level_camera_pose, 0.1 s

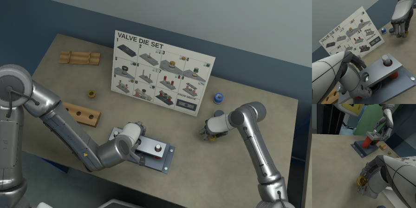R 230 1102 353, 0 100 0, -100 0 -3, 29, tips 15 26 134, 26 72 136, 7 72 135, -11 47 60. L -78 1030 308, 2 100 -2, -30 -1 -95, 64, tips 12 -10 134, 26 -91 136, 8 -91 136, -11 -45 63. Base. Camera 1157, 0 91 41, 100 1 0
R557775338500600500400500497029t500500500i500500500m500500500r500500500 L480758327502600498470499405064t500500500i500500500m500500500r500500500 B500500500

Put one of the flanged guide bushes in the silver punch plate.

R557774338500600500400500497014t501523493i498487496m500491497 L480757327502600498470499405062t501498500i500502500m499502500r500501506
